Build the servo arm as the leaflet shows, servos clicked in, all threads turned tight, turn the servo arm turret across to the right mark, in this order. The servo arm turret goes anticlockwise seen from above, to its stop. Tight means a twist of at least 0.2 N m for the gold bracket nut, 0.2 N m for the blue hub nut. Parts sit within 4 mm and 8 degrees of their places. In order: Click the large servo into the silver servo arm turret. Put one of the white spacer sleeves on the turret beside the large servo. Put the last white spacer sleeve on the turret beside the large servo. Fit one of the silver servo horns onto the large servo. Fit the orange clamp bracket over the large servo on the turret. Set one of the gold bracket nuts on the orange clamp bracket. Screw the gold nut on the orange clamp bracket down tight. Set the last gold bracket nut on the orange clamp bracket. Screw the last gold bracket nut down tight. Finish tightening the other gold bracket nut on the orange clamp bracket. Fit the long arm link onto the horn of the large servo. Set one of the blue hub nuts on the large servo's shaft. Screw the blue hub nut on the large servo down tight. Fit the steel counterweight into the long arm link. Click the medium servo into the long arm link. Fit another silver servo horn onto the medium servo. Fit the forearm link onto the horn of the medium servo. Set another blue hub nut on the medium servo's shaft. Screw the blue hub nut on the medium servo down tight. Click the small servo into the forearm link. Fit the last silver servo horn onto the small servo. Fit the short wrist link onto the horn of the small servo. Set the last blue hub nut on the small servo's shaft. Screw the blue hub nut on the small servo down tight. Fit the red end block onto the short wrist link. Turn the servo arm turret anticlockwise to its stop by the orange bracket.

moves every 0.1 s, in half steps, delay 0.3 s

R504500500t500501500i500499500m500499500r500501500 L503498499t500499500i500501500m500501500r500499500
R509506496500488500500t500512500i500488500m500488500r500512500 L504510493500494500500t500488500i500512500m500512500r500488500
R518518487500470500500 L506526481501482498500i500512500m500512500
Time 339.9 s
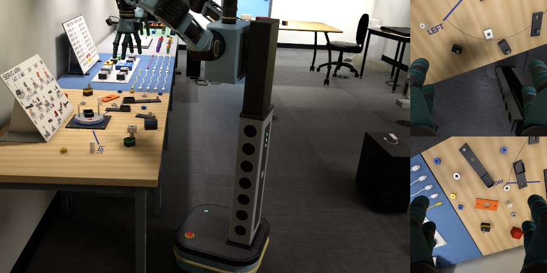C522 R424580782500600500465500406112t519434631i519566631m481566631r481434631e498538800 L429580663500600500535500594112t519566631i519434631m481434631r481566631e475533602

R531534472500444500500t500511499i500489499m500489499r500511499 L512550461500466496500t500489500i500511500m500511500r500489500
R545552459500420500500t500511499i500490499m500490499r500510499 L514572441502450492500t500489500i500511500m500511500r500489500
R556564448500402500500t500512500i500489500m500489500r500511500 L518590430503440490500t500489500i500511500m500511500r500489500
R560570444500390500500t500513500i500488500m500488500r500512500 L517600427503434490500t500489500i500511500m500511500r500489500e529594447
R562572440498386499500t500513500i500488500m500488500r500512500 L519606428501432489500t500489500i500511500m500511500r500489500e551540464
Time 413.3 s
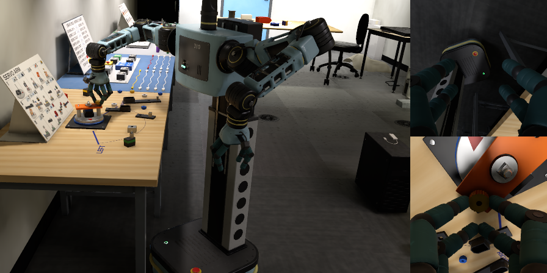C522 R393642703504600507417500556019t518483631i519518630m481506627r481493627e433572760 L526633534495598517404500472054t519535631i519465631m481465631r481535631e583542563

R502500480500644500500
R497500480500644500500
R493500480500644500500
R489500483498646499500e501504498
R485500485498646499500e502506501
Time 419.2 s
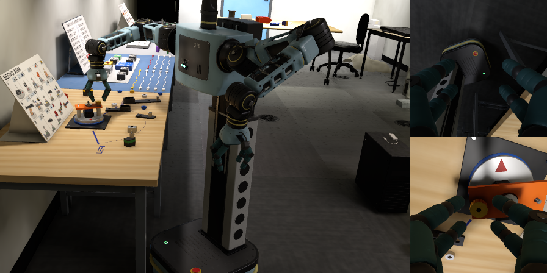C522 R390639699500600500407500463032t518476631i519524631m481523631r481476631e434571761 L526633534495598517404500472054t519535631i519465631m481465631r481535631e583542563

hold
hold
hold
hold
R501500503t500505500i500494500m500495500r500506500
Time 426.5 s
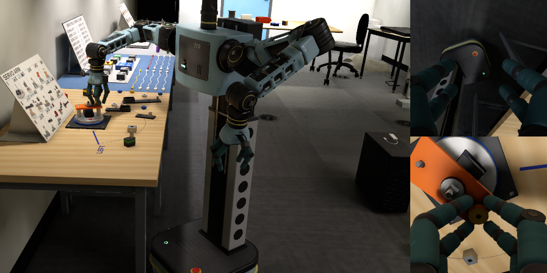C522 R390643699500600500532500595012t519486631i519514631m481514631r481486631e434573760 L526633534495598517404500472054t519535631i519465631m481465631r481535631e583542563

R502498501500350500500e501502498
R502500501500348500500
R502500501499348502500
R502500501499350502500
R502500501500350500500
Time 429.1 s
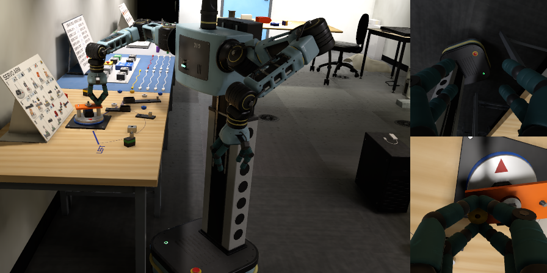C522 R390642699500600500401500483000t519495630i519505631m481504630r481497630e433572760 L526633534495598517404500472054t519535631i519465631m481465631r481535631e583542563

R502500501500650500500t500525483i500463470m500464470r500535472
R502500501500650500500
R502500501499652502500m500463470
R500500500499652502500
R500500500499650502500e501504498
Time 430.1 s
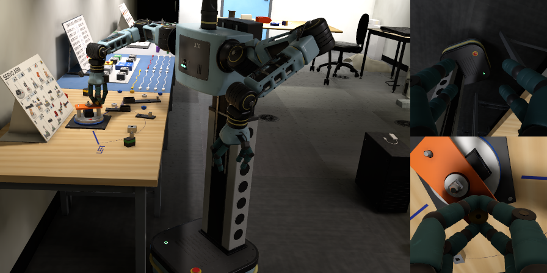C522 R390643699499600500526500597000t519496630i519505631m481505631r481496630e434572760 L526633534495598517404500472054t519535631i519465631m481465631r481535631e583542563

R500500500499652502500
R500500500499652502500
R500500500497652501500
R502500501498650499500e503506499
R502500501498650499500
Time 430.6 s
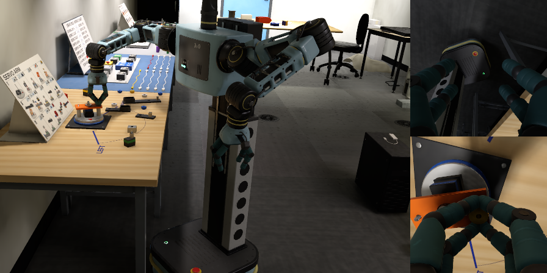C522 R390643699500600500599500514000t519496630i519505631m481505631r481496630e433573760 L526633534495598517404500472054t519535631i519465631m481465631r481535631e583542563

R500500500500650500500
R500500500500650500500
R500500500500648500500
R502500501497632501500
R502500501497610501500e504506500
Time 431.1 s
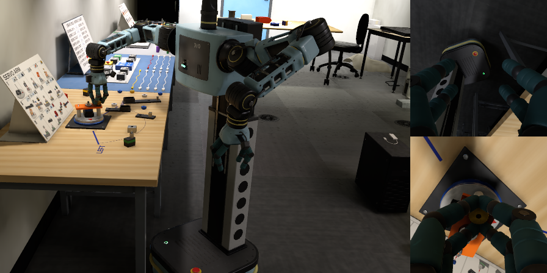C522 R390643699500600500561500420000t519496630i519505631m481505631r481496630e434573760 L526633534495598517404500472054t519535631i519465631m481465631r481535631e583542563

R501500503499570502500
R501498503500536500500t499523485i500465472
Rt499521487i500467474m500465473r500533475
Rt499516491i500473482m500473482r500524484
hold
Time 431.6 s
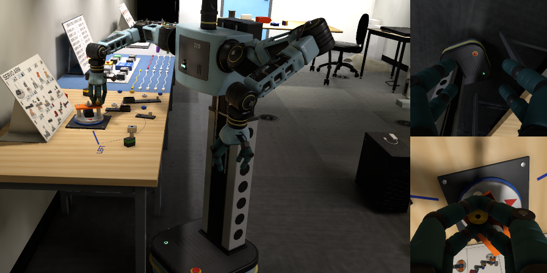C522 R390643699499600500478500402000t520497629i519504630m481505631r481496630e434573760 L526633534495598517404500472054t519535631i519465631m481465631r481535631e583542563

Ri500472481m500472481r500525483
Rt499515492i500475483m500474483r500522485
Rt499505497i500487492m500488492r500509494
R500498500500486500500t499494500i500502498m500503498r500494500
R500500500500458500500t500490502i500508500m500508500r500489502
R502500501500424500500m500509501r500489502
R502500501500390500500t500494501
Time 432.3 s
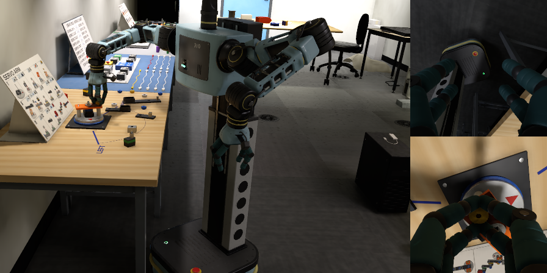C522 R390643699500600500473500404000t519496630i519506631m481506631r481497629e434573760 L526633534495598517404500472054t519535631i519465631m481465631r481535631e583542563

R502498501500366500500t500498500
R502500501500354500500e501504498
R502500501500350500500
R502500501502350501500
R502500501502350501500
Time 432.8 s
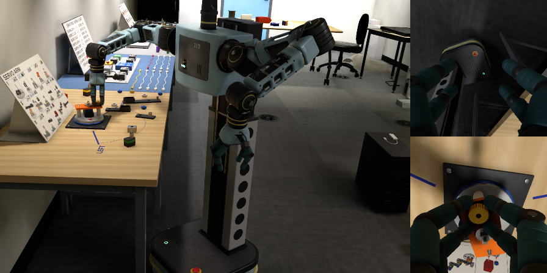C522 R390643699500600500527500404012t519486631i519514631m481514631r481487631e434573760 L526633534495598517404500472054t519535631i519465631m481465631r481535631e583542563

R502498501502350501500
R502498501500350500500
R502498501500350500500e501500498
R502500501500350500500
R501500503502350501500
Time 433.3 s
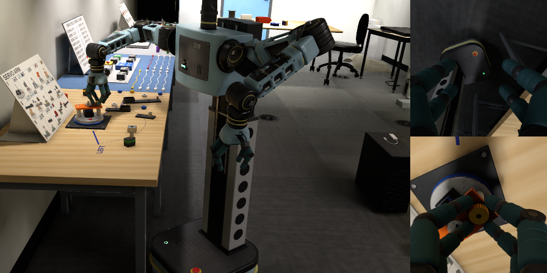C522 R390643699500600500597500476012t519486631i519514631m481514631r481486631e433573760 L526633534495598517404500472054t519535631i519465631m481465631r481535631e583542563

R501500503502350501500e502500501
R502498501502350501500
R502498501500350500500
R502498501500350500500e501502498
R502500501500350500500
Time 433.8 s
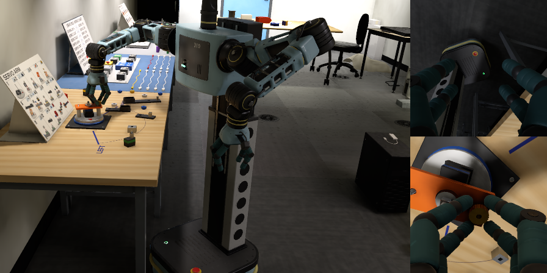C522 R390643699500600500568500573012t519486631i519514631m481514631r481486631e433572760 L526633534495598517404500472054t519535631i519465631m481465631r481535631e583542563

R501500503500350500500
R502500501500350500500
R502500501500350500500e501502498
R500498500500350500500
R500498500502350501500
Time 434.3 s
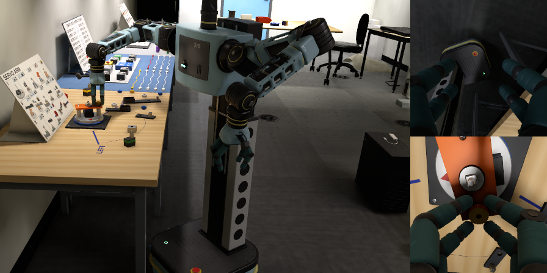C522 R390643699500600500470500595012t519486631i519514631m481514631r481486631e433572760 L526633534495598517404500472054t519535631i519465631m481465631r481535631e583542563

R501498503502350501500
R502500501502350501500
R502500501501360498500e501502498
R502500501501378498500
R502500501500410500500
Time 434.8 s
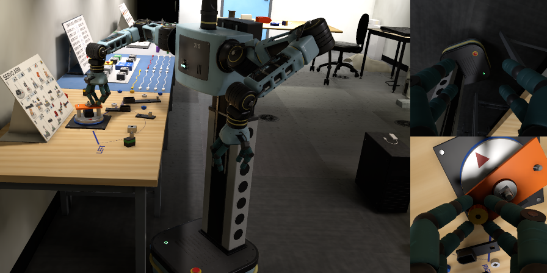C522 R390643699499600500402499520012t519486631i519514631m481514631r481486631e433572760 L526633534495598517404500472054t519535631i519465631m481465631r481535631e583542563

R501500503500446500500
hold
hold
hold
hold
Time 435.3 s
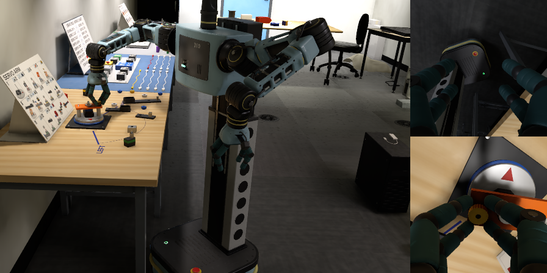C522 R390643699499600500415500447012t519486631i519514631m481514631r481486631e433572760 L526633534495598517404500472054t519535631i519465631m481465631r481535631e583542563

Rt500505500i500494500m500495500r500504500
R502498501
Rt500505500i500494500m500495500r500504500
Rt500505500i500494500m500495500r500504500
R502498501500506500500t500505500i500495500m500495500r500504500
R502498501500528500500m500495500r500504500
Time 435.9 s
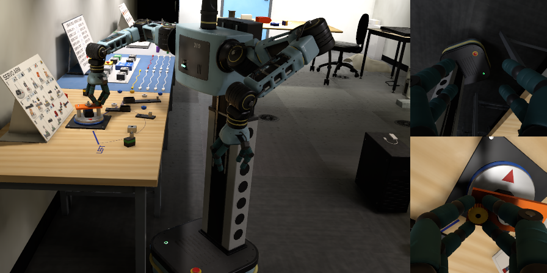C522 R390643699500600500418500442005t519489631i519511631m481511631r481488631e433572760 L526633534495598517404500472054t519535631i519465631m481465631r481535631e583542563

R502500501500558500500i500499499m500497500r500504500
R502500501500596500500t500510496i500485493m500487494r500512495
R502500501498624499500t500516492i500476487m500478488r500521489
R502500501498640499500t500519489i500472483m500473483r500525484e501504498
R502500501500648500500t500519489i500471482m500473482r500526483
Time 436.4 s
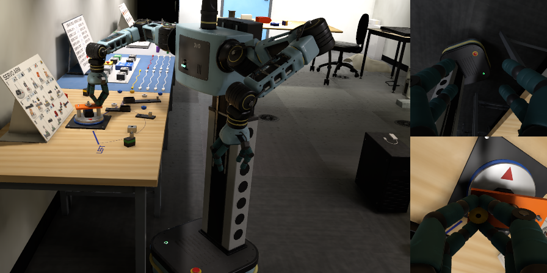C522 R390642699500600500414500449000t519493632i519507632m481506632r481492631e433572760 L526633534495598517404500472054t519535631i519465631m481465631r481535631e583542563

R502498501500650500500t500522486i500467477m500469477r500530479
R502498501500650500500t500525483i500463471m500464472r500534474
R500500500499650502500t500526482i500462469m500463470r500535472e504504500
R502500501499650502500m500463469r500535471
R502498501500652500500
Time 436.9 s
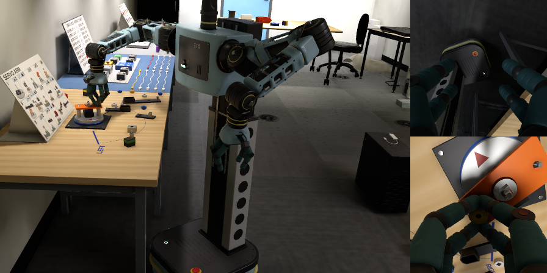C522 R390643699500600500410500544000t519496631i519505631m481505631r481495630e433572760 L526633534495598517404500472054t519535631i519465631m481465631r481535631e583542563

R502498501500652500500
R500500500500650500500
R500500500500650500500e501506498
R500500500500650500500
R500498500500650500500
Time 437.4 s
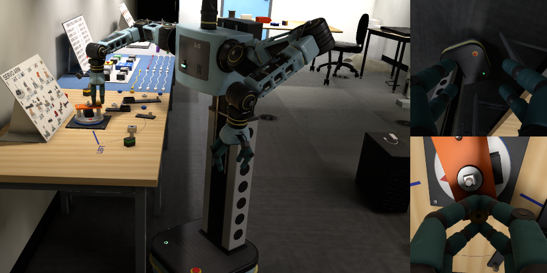C522 R390643699500600500495500600000t519496630i519505631m481505631r481495630e433572760 L526633534495598517404500472054t519535631i519465631m481465631r481535631e583542563

R502500501500650500500i500461468
R502500501500650500500
R502500501500652500500e501504498
R500500500500652500500
R500500500500652500500
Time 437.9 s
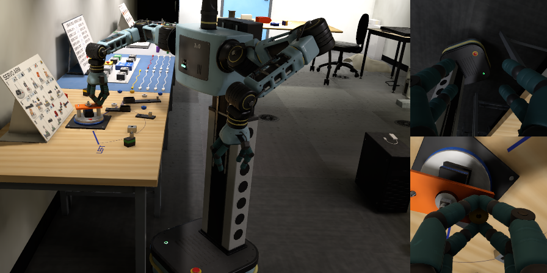C522 R390643699500600500584500554000t519496630i519505631m481505631r481495630e433572760 L526633534495598517404500472054t519535631i519465631m481465631r481535631e583542563

R500500500500650500500
R502500501500650500500
R502500501500650500500e504504502
R502500501500650500500
R500500500498648499500r500535472
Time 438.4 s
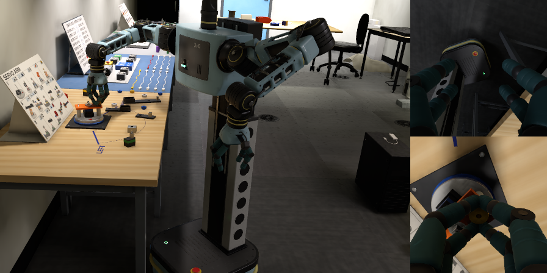C522 R390643699500600500588500452000t519496630i519505631m481505631r481495630e433573760 L526633534495598517404500472054t519535631i519465631m481465631r481535631e583542563

R502500501498632499500
R502498501499610502500
R502498501500570500500
R502500501500536500500
hold
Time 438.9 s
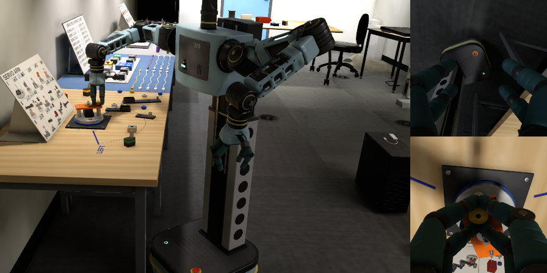C522 R390643699500600500512500401000t519496630i519505631m481505631r481495630e433573760 L526633534495598517404500472054t519535631i519465631m481465631r481535631e583542563

hold
hold
hold
R502498501t499523485i500465473m500466474r500532476
R502496501500496500500t499511493i500480487m500481487r500518489
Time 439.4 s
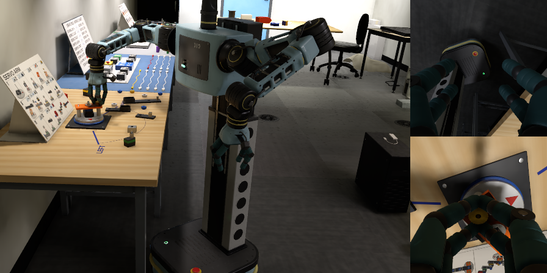C522 R390643699500600500473500404000t519496630i519505631m481505631r481495630e433573760 L526633534495598517404500472054t519535631i519465631m481465631r481535631e583542563

R502498501500472500500t499496499i500501497m500501497r500498498
R502498501500442500500t500491501i500509500m500509500r500491501e504504502
R501500503500404500500t500492501
R501500503500378500500
R502500501500360500500
R500500500500352500500e502502501
R500498500500350500500
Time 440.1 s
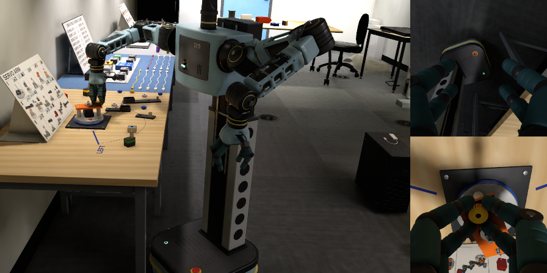C522 R390643699500600500507500400009t519487631i519512631m481512631r481488631e433573760 L526633534495598517404500472054t519535631i519465631m481465631r481535631e583542563

R502498501500350500500
R502500501500350500500
R502500501500350500500
R502500501499350502500e503502499
R502498501500350500500
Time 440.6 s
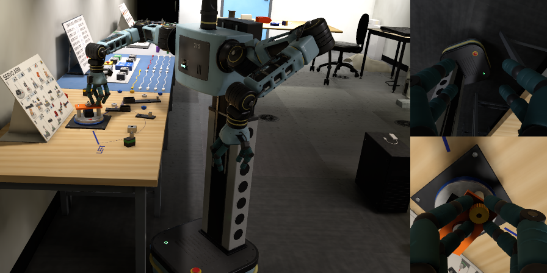C522 R390643699500600500590500455012t519486631i519514631m481514631r481486631e433573760 L526633534495598517404500472054t519535631i519465631m481465631r481535631e583542563

R502498501500350500500
R502498501500350500500
R502500501500350500500
R502500501500350500500e503504499
R501500503500348500500
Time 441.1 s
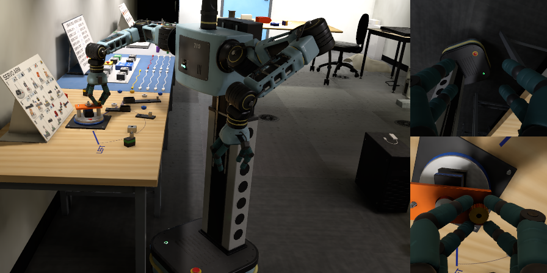C522 R390643699500600500588500547012t519486631i519514631m481514631r481486631e433573760 L526633534495598517404500472054t519535631i519465631m481465631r481535631e583542563

R501500503500348500500
R501500503500350500500
R502500501500350500500
R502498501498350499500
R502498501498350499500e504502500
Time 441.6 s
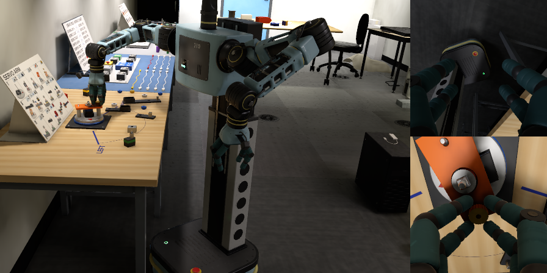C522 R390643699500600501491499600012t519486631i519514631m481514631r481486631e433572760 L526633534495598517404500472054t519535631i519465631m481465631r481535631e583542563

R502498501500350500500
R502500501500350500500
R502500501500350500500
R502500501500352500500
R500498500500368500500e501502498
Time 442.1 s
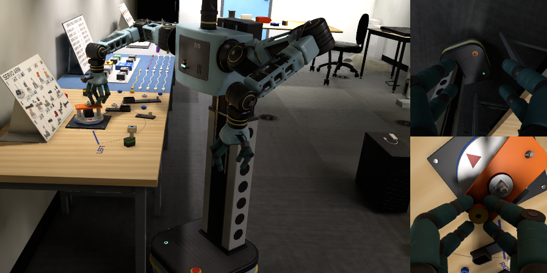C522 R390643699500600500409500541012t519486631i519514631m481514631r481486631e433572760 L526633534495598517404500472054t519535631i519465631m481465631r481535631e583542563

R500498500500392500500
R499498502500430500500
R501500503
R502500501500486500500
R502500501
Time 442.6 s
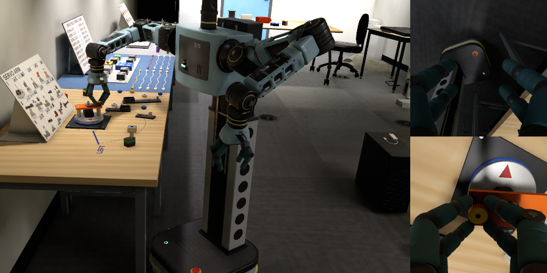C522 R390643699500600500413500451012t519486631i519514631m481514631r481486631e433572760 L526633534495598517404500472054t519535631i519465631m481465631r481535631e583542563

hold
hold
Rt500505500i500495500m500495500r500505500
hold
Rt500505500i500495500m500495500r500505500
Rt500505500i500495500m500495500r500505500
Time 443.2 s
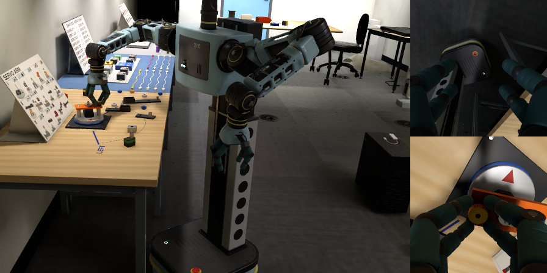C522 R390643699500600500418500442011t519486631i519514631m481514631r481486631e433572760 L526633534495598517404500472054t519535631i519465631m481465631r481535631e583542563

Rt500505500i500495500m500495500r500505500
Rt500504498i500494498m500495498r500506498
R501498503500516500500t500512494i500482491m500482491r500518491
R501500503500542500500t500514493i500479489m500479489r500521489
R501500503500578500500i500480489m500480489r500520489
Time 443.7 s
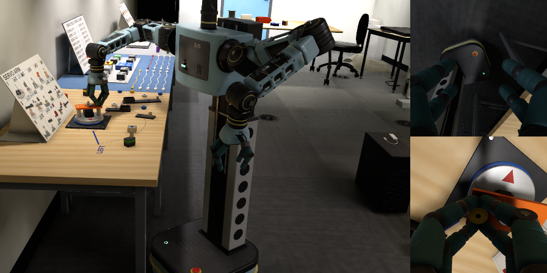C522 R390643699500600500418500442000t519493632i519507632m481507631r481493632e433572760 L526633534495598517404500472054t519535631i519465631m481465631r481535631e583542563

R502500501500610500500t500516492i500476486m500477486r500524486
R502500501500634500500t500517491i500475484m500473483r500527483e503506499
R502500501500644500500t500519488i500472480m500470479r500530479
R501500503499650502500t500522486i500468476m500467476r500533476
R502500501499650502500t500524484i500465472m500464472r500535472
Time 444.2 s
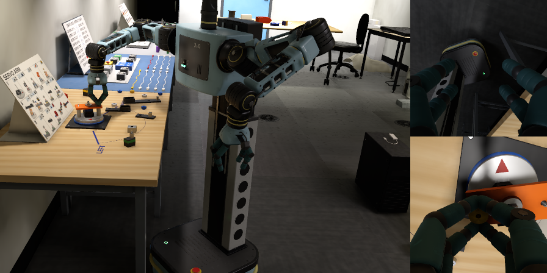C522 R390643699500600500403500474000t519496630i519504630m481505631r481495631e433572760 L526633534495598517404500472054t519535631i519465631m481465631r481535631e583542563

R502498501499650502500t499525483i500464470m500463470r500536470
R502498501500650500500
R502500501500650500500e504502502
R502500501500650500500t500525483
R502500501500652500500
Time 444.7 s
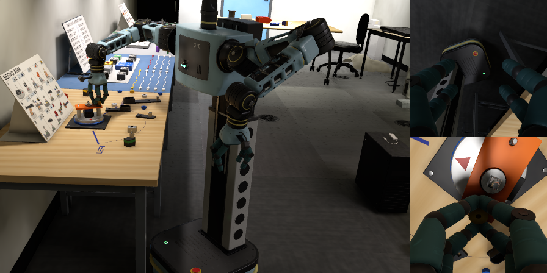C522 R390643699500600500436500577000t519496630i519505631m481505631r481496631e433572760 L526633534495598517404500472054t519535631i519465631m481465631r481535631e583542563

R502500501500652500500
R502500501500650500500e503508499
R502500501500650500500
R502498501500650500500
R500500500500650500500
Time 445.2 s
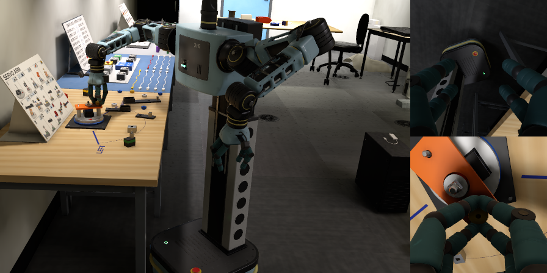C522 R390643699500600500526500596000t519496630i519505631m481505631r481496631e433572760 L526633534495598517404500472054t519535631i519465631m481465631r481535631e583542563

R500500500500650500500
R500500500500650500500
R501500503500652500500e503506499
R501500503500652500500
R502500501500652500500
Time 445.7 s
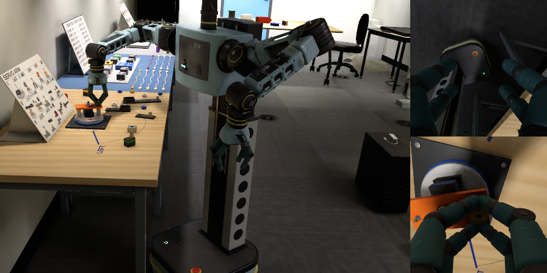C522 R390643699500600500597500524000t519496630i519505631m481505631r481496631e433573760 L526633534495598517404500472054t519535631i519465631m481465631r481535631e583542563

R502500501500650500500
R502500501500650500500
R501500503500650500500
R501500503500640500500e504502502
R501500503500622500500
